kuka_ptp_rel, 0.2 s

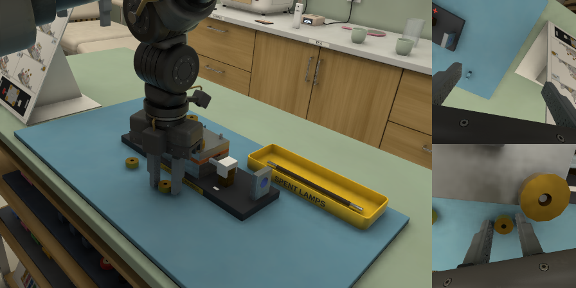R joints 107 28 -126 108 -59 6 -16, 499 -230 879, 0 0 -100, 7 -100 0, 32. L joints 121 -7 -128 53 -76 49 146, 626 70 1098, 0 0 -100, 0 100 0, 110. Torso joints 712. Camera 50 -554 1258, 78 40 -48, 49 -87 7

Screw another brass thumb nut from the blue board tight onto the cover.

R: PTP_REL {A1 -0.03, A2 -0.02, A3 -0.01, A4 -0.08, A5 0.01, A6 0.03, A7 -0.06}
R: GRIP(17.3)
